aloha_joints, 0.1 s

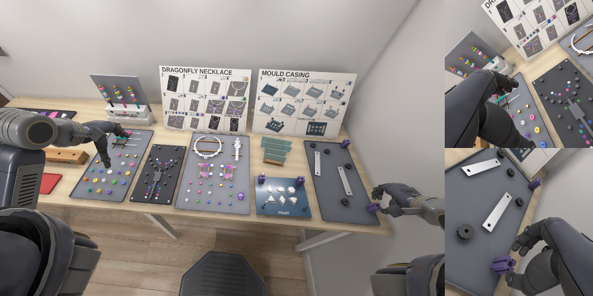R joints 96 98 -134 95 71 -9 16, 366 -523 69, 0 -15 -99, 100 -2 0, 31, tips 15 24 124, 23 70 126, 6 70 126, -10 41 66, -22 40 59. L joints 89 53 -62 119 58 -92 9, 404 368 230, 0 0 -100, -100 0 0, 96, tips 15 12 123, 21 -106 124, 4 -106 125, -13 -107 122, -28 -104 102. Torso joints 661. Base. Camera 106 7 664, 60 5 -79, 9 -100 0
[1.552, 0.933, -1.076, 2.072, 1.007, -1.604, 0.153, 1.00, 0.015, 0.012, 0.123, 0.021, -0.106, 0.124, 0.004, -0.106, 0.125, -0.013, -0.107, 0.122, -0.028, -0.104, 0.102, 1.667, 1.714, -2.341, 1.664, 1.244, -0.150, 0.271, 0.32, 0.015, 0.024, 0.124, 0.023, 0.070, 0.126, 0.006, 0.070, 0.126, -0.010, 0.041, 0.066, -0.022, 0.040, 0.059, 0.661, 0.000, 0.000, 0.000]

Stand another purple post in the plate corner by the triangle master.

[1.552, 0.933, -1.076, 2.071, 1.007, -1.604, 0.153, 1.00, 0.015, 0.012, 0.123, 0.021, -0.106, 0.124, 0.004, -0.106, 0.125, -0.013, -0.107, 0.122, -0.028, -0.104, 0.102, 1.701, 1.621, -2.302, 1.637, 1.144, -0.198, 0.293, 0.33, 0.015, 0.024, 0.124, 0.023, 0.070, 0.126, 0.006, 0.070, 0.126, -0.010, 0.041, 0.066, -0.022, 0.040, 0.060, 0.661, 0.000, 0.000, 0.000]
